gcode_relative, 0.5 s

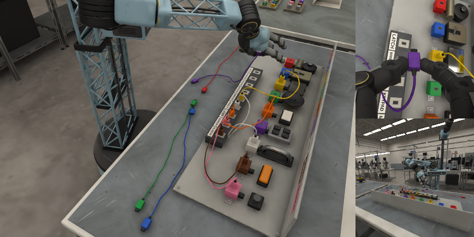R 679 -153 197, 32 56 -76, 95 -23 23, 12, tips 0 -20 175, 30 93 177, 0 16 177, -30 94 177. Base. Camera 528 -1200 773, -13 71 -69, 98 18 0

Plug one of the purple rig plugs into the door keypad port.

G91 G1 X12.6 Y-108.5 Z21.9 A-26.0 B7.7 C-5.2 S0.2
